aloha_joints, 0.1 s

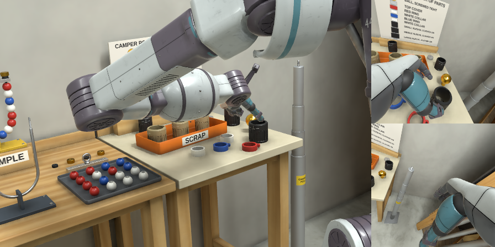R joints 7 106 9 134 70 -56 58, 539 -364 1166, 0 0 -100, 100 0 0, 119, tips 21 -14 152, 30 130 154, 6 130 155. L joints 62 50 -75 121 6 -58 129, 659 63 926, 33 -63 -70, -88 -47 1, 55, tips 22 -7 153, 22 -109 155, 9 -54 93. Torso joints 525. Camera -815 522 1367, 95 -15 -29, -18 -98 -7
[1.084, 0.876, -1.310, 2.112, 0.101, -1.014, 2.253, 0.46, 0.022, -0.007, 0.153, 0.022, -0.109, 0.155, 0.009, -0.054, 0.093, 0.119, 1.846, 0.164, 2.339, 1.220, -0.972, 1.012, 1.00, 0.021, -0.014, 0.152, 0.030, 0.130, 0.154, 0.006, 0.130, 0.155, 0.525]

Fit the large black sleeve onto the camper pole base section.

[1.070, 0.823, -1.326, 2.050, 0.063, -1.001, 2.266, 0.46, 0.022, -0.007, 0.153, 0.022, -0.109, 0.155, 0.009, -0.055, 0.092, 0.117, 1.845, 0.164, 2.339, 1.219, -0.971, 1.013, 1.00, 0.021, -0.014, 0.152, 0.030, 0.130, 0.154, 0.006, 0.130, 0.155, 0.526]
